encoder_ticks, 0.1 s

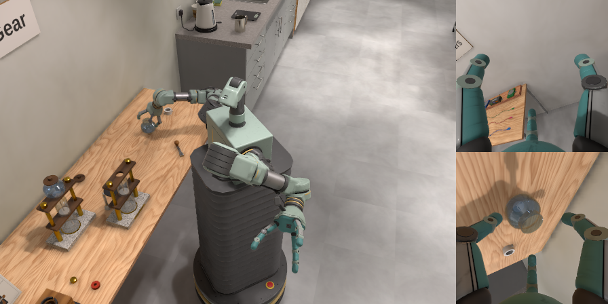R joints 130 128 -122 110 68 -92 80, 214 -734 132, 24 -52 -82, 35 -74 57, 107, tips 0 -62 146, 53 31 146, -53 31 147. L joints 138 17 67 144 1 -138 15, 201 625 545, 69 72 -7, 72 -69 0, 142, tips 0 82 147, 71 -41 147, -71 -41 147. Torso joints 374. Base. Camera 619 1147 1500, -33 -68 -66, -90 44 -1
3521,3502,660,3297,2822,1004,2963,107,0,-62,146,53,31,146,-53,31,147,3624,2245,2812,3686,2062,482,2222,142,0,82,147,71,-41,147,-71,-41,147,374,0,0,2048

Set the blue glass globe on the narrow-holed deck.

3529,3502,642,3282,2807,1024,2954,108,0,-62,146,54,31,146,-53,31,147,3624,2245,2812,3686,2062,482,2222,142,0,82,147,71,-41,147,-71,-41,147,374,0,0,2048
